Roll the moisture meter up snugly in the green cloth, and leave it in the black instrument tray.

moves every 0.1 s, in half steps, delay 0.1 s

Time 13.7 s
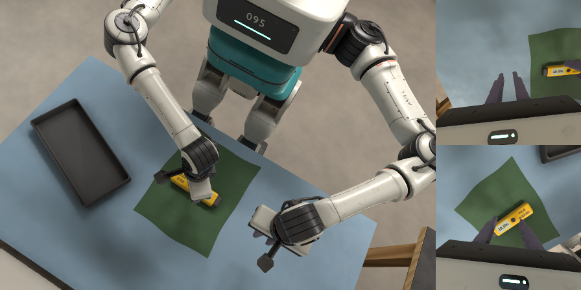C567 R503715304499600499476501597054e466635368 L549703269500600501414500552026e616631300

R415504462497464505490 L419522472496502501500
R423506465497464505500 L415526478
R434510472495464507494 L416530485497502503500
R445516476495464507500 L418534493497502503500
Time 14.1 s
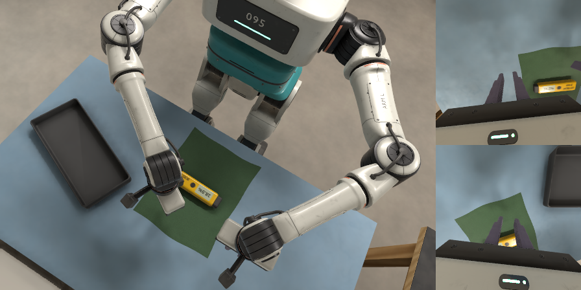C567 R484716295496600497451501587032e464638368 L531708263500600499415500553026e597634299

R455520478497464505500 L423542502497502503500
R463522481497464505500 L428550508497502503500
R473528486495464507500 L447556511496502501500
R482532491495464507500 L469554510496502501500
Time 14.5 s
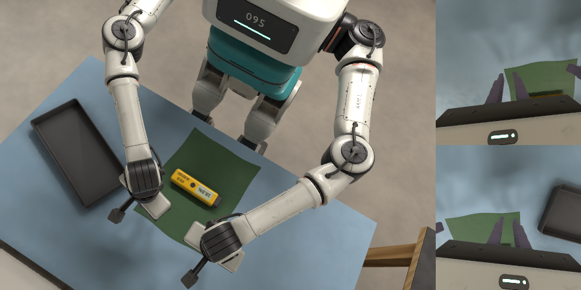C567 R474720290494600493429501570026e464641368 L514717263499600499416499554026e579641302

R493524495498474504500 L487538506
R499510498498488501500 L496516501
hold
R499500498
